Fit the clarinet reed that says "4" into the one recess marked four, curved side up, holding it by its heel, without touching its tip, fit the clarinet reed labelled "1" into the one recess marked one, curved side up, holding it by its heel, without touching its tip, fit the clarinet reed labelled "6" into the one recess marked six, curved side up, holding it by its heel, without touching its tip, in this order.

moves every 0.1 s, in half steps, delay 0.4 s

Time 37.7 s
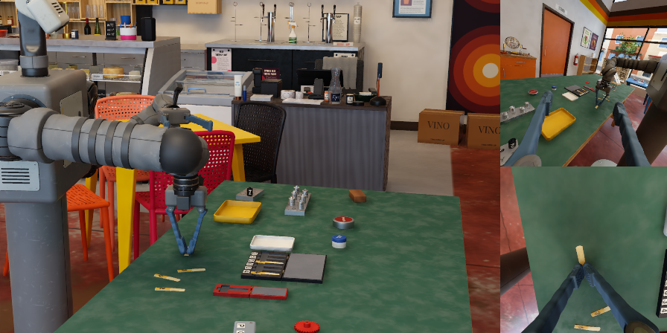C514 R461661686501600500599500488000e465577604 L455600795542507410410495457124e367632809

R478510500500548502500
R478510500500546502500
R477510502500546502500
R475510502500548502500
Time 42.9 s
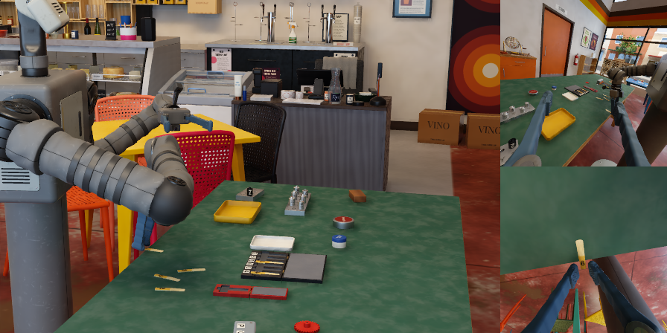C514 R430659694473596507474500403020e460603606 L455600795542507410410495457124e367632809

R500506500500500502500
hold
hold
hold
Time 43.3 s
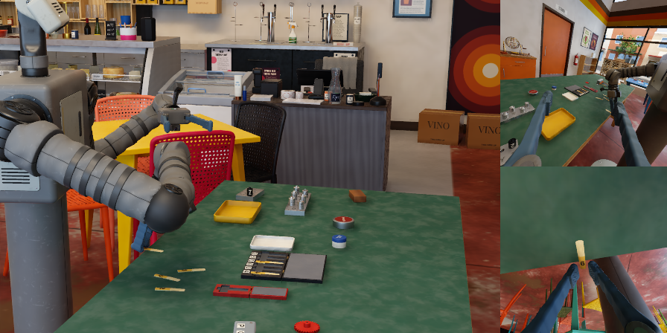C514 R430661694465593510475500403020e458606604 L455600795542507410410495457124e367632809

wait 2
R500500500500506500500
R500500500500510500488
R500500500500510500500
hold
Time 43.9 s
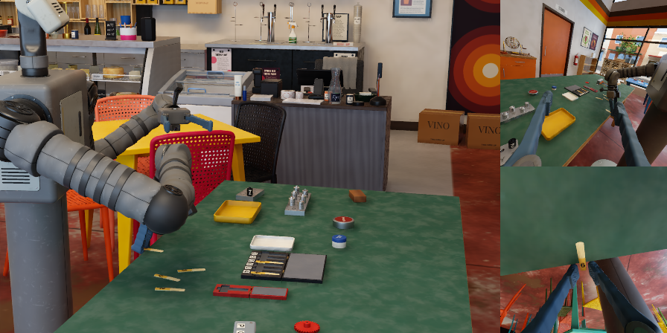C514 R430661694464593509475500403020e458607604 L455600795542507410410495457124e367632809

hold
hold
hold
hold
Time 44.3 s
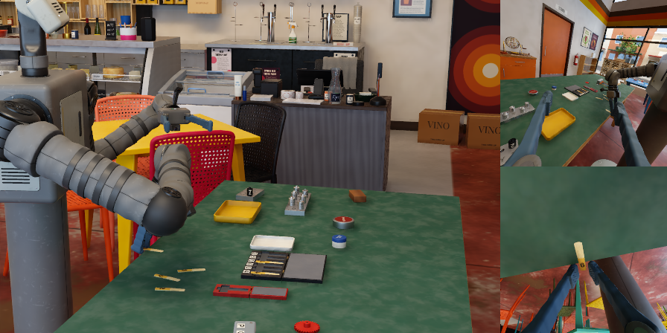C514 R430661694464593511471500404020e457608604 L455600795542507410410495457124e367632809

hold
R504484499
R513470494
R533454486500498500500
R555450475500496502500
R581454466502496502500
R599464457501494504500
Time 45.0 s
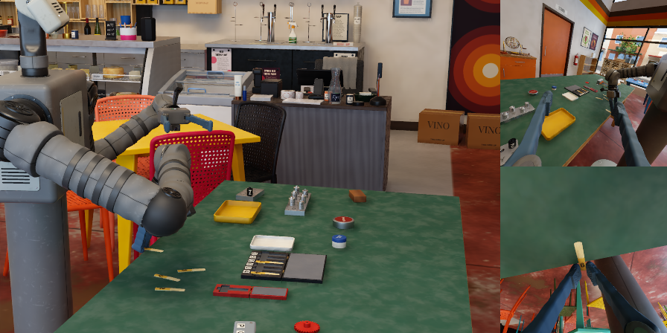C514 R430661694464593511470500405011e457608603 L455600795542507410410495457124e367632809

R612480451501494504500
R623490447501492504500
R628496446501492504500
R630498444501492504500
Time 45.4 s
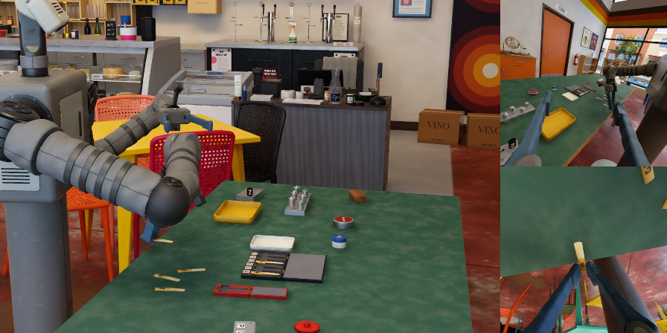C514 R438653690464593511472500404011e459600600 L455600795542507410410495457124e367632809

R630498444501492504500
R628498444500492502500
R628498444500492502500
R626500445500492502500
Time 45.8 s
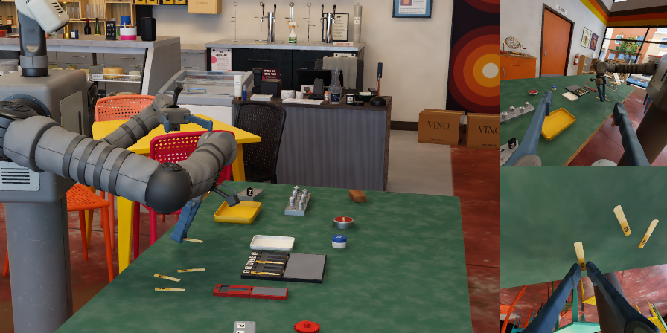C514 R459650682460591510476500403011e460592595 L455600795542507410410495457124e367632809

R621506449500492502500
R608510452500494502500
R586516463500494500500
R564518473
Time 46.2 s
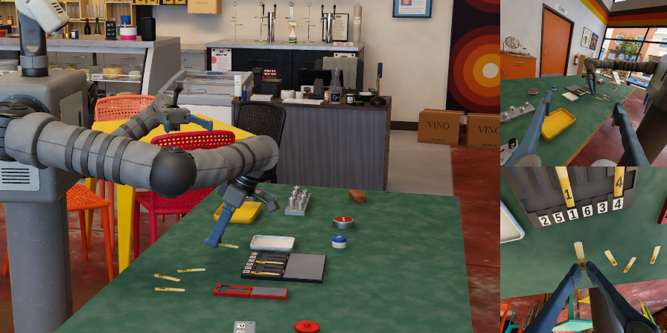C514 R481650672457590509480500402011e463584597 L455600795542507410410495457124e367632809

R535516484
hold
hold
R502502500
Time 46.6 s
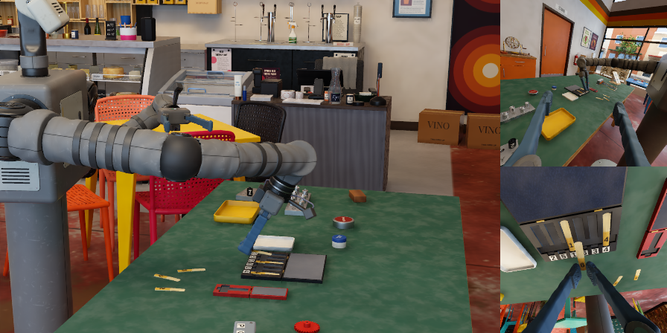C514 R500651663455589508484500401011e465579607 L455600795542507410410495457124e367632809

hold
hold
hold
R500510500
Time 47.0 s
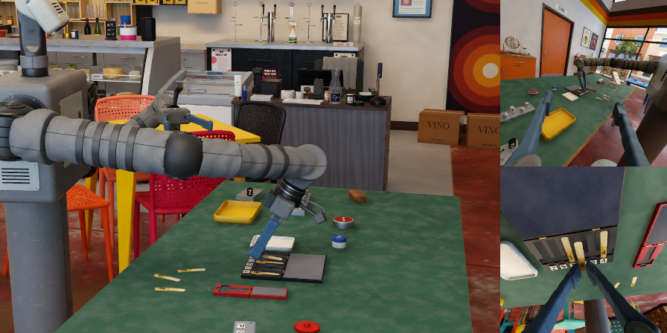C514 R504653661455589507485500401011e466579610 L455600795542507410410495458124e367632809

R500518500500500502500
R500522500
R500518502
R500516502
R500514500
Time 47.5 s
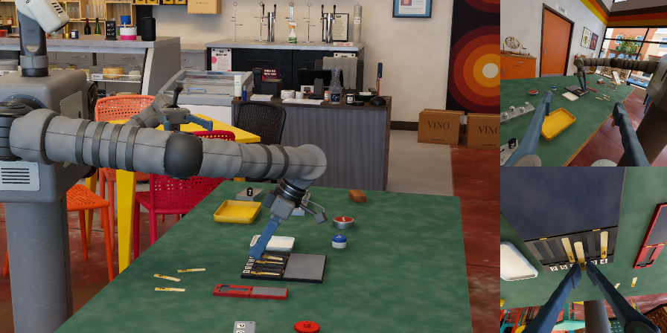C514 R504653662455589507485500401011e466580610 L455600795542507410410495457124e367632809

hold
hold
hold
hold
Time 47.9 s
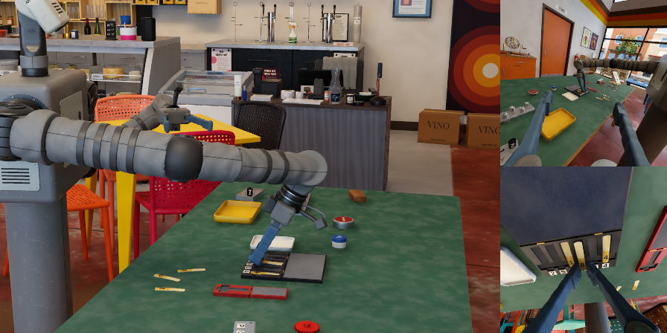C514 R504657662454589507485500401011e466582612 L455600795542507410410495457124e367632809

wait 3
R498500500500498502500
hold
R498498502
hold
hold
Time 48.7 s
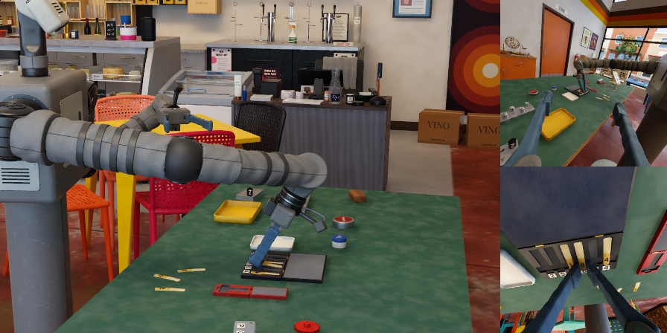C514 R504658662455589507485500401011e466582612 L455600795542507410410495457124e367632809

R500500500
hold
hold
hold
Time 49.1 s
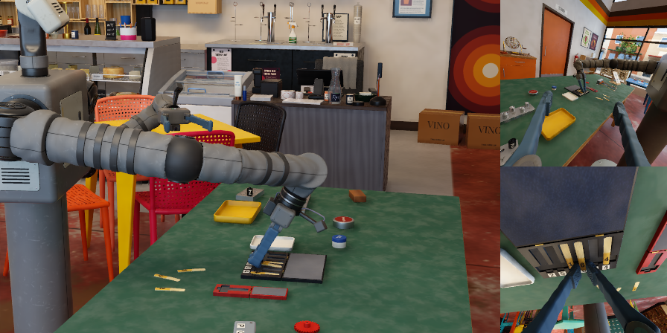C514 R504658662454588506486499401011e466582613 L455600795542507410410495457124e367632809

R500500500500500500504
hold
R498492500
R496476497500500498500
R491454492499500492500e497480451
R480430484499500484500
R464420473497500473540
R448422462494500464540
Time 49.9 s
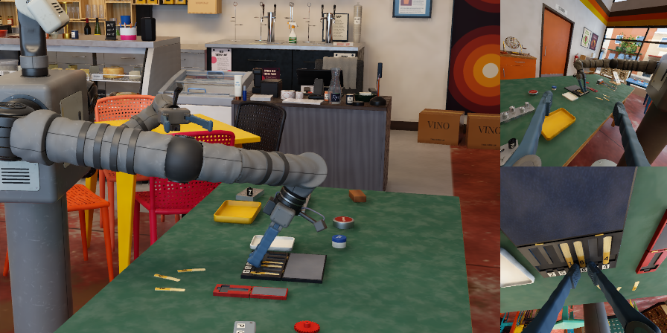C514 R504658662454588506486499401015e466582613 L455600795542507410410495457124e367632809

R433432453493500460529
R424440450494500456500
R418442447494500454500
R417444444494500454500
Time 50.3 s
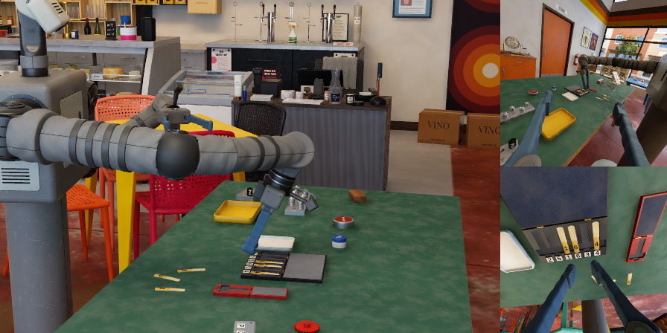C514 R500646659464593505486500401044e464577600 L455600795542507410410495457124e367632809

R417444442494500454500
R417446442492500454500
R433454453495500462500
R458474472496500479500
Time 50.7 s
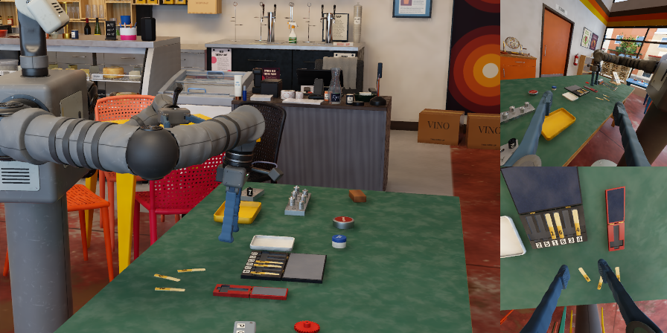C514 R487635650491600501486500401060e456571577 L455600795542507410410495457124e367632809

hold
R496498497498500500500
R498500500
hold
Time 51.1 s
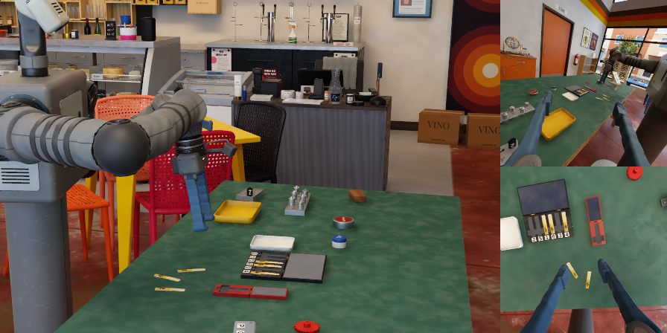C514 R474626641518598498486501401060e445565562 L455600795542507410410495457124e367632809

hold
hold
hold
hold
